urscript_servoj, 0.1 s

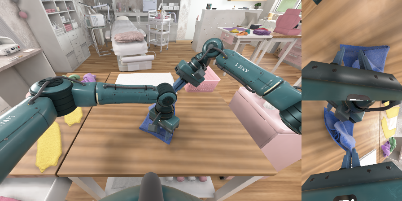R joints 76 34 -62 79 -80 84 -136, 545 -98 976, 0 56 -83, 1 83 56, 5. L joints 85 7 -97 88 86 -82 38, 417 -50 836, -2 -2 -100, 69 72 -3, 41. Torso joints 341. Base. Head 0 40. Camera 114 0 1279, 77 0 -64, 0 -100 0
servoj([1.3325, 0.5904, -1.0798, 1.3868, -1.3987, 1.4665, -2.3808]) # right
rq_move(244) # right
servoj([1.4761, 0.1158, -1.6849, 1.5318, 1.5020, -1.4272, 0.6633]) # left
rq_move(159) # left
set_torso([0.341])
set_base([0.000, 0.000, 0.0000])
set_head([0.0015, 0.6995])

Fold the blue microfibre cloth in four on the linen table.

servoj([1.3314, 0.5912, -1.0786, 1.3870, -1.3974, 1.4656, -2.3833]) # right
rq_move(255) # right
servoj([1.4744, 0.1045, -1.6901, 1.5288, 1.4944, -1.4300, 0.7039]) # left
